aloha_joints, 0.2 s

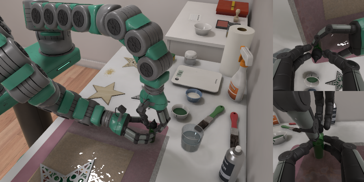R joints -13 18 24 35 -32 -28 55, 726 -51 42, 96 24 -17, 24 -97 0, 19, tips 0 -19 145, 12 17 147, -12 18 146. L joints -61 24 25 1 -14 33 3, 729 -52 85, 0 0 -100, -99 11 0, 29, tips 0 22 145, 12 -24 147, -12 -25 147. Camera 965 -598 678, -38 70 -61, 88 48 0
[-1.057, 0.416, 0.440, 0.011, -0.249, 0.576, 0.053, 0.23, 0.000, 0.022, 0.145, 0.012, -0.024, 0.147, -0.012, -0.025, 0.147, -0.230, 0.315, 0.423, 0.613, -0.564, -0.489, 0.952, 0.15, 0.000, -0.019, 0.145, 0.012, 0.017, 0.147, -0.012, 0.018, 0.146]

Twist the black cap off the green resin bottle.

[-1.049, 0.413, 0.438, 0.016, -0.254, 0.573, 0.029, 0.22, 0.000, 0.022, 0.146, 0.012, -0.022, 0.146, -0.012, -0.022, 0.147, -0.231, 0.315, 0.424, 0.612, -0.563, -0.488, 0.953, 0.04, 0.000, 0.002, 0.136, 0.012, -0.001, 0.139, -0.012, -0.001, 0.138]
